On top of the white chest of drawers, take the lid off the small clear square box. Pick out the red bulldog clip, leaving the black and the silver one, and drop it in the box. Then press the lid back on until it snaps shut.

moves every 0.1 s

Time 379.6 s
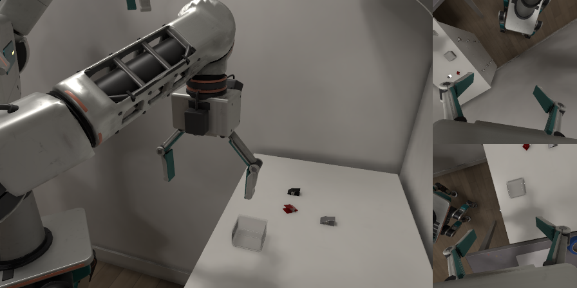C525 R498578372500600502594501465144e440538314 L450507473505600503456500590144e384471519

R503499509
R502500505500498499500
hold
hold
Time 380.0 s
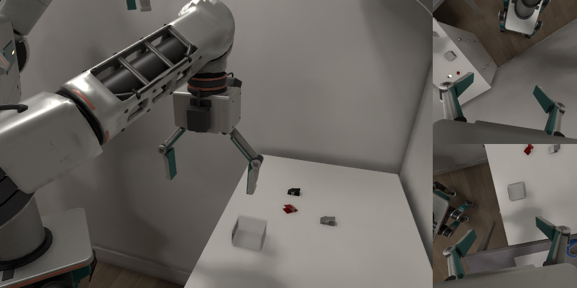C525 R498578374501600502595499468144e442539315 L450507473505600503456500590144e384471519

hold
R503503502500500500495 L504510495497501501497
R507506504500500500488 L509520489493503502494
R512509507 L515531483490504503500
R516511509499500500491 L518536479487505503493
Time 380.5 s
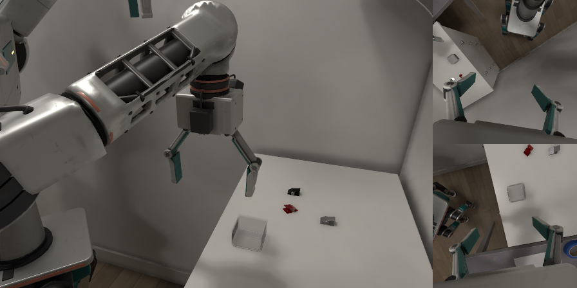C525 R499579375501600502595499468132e443540316 L452511471504600498458503591138e387475521

R518512510 L519539473485505503500
R518513510499500500493 L520540468484505502496
R519514510 L521541463482504501500
R519514510500500500492 L522541459480503501495
